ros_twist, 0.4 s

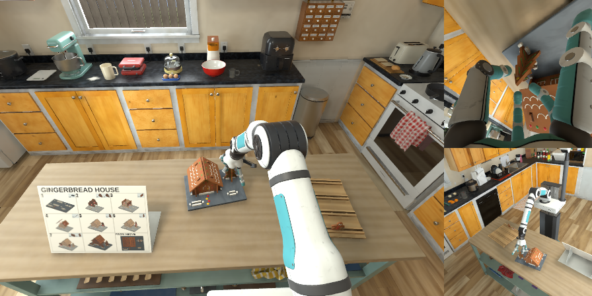R 768 113 976, 39 10 -92, -20 98 2, 46, tips 0 -32 146, 111 -36 131, 18 25 146, -18 24 146, -111 -36 130. Base. Camera 27 185 1795, 73 -2 -68, -3 -100 0

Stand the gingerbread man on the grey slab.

twist: {linear: {x: 0.000, y: 0.000, z: 0.009}, angular: {x: 0.00, y: 0.00, z: 0.00}}
gripper: {position: 0.049}
thumb: {thumb_x: 0.000, thumb_y: 0.000, thumb_z: 0.000}
index: {index_x: 0.000, index_y: 0.000, index_z: 0.000}
middle: {middle_x: 0.000, middle_y: 0.000, middle_z: 0.000}
ring: {ring_x: 0.000, ring_y: 0.000, ring_z: 0.000}
little: {little_x: 0.000, little_y: 0.000, little_z: 0.000}
cmd_vel: {linear: {x: 0.000, y: 0.000}, angular: {z: 0.000}}
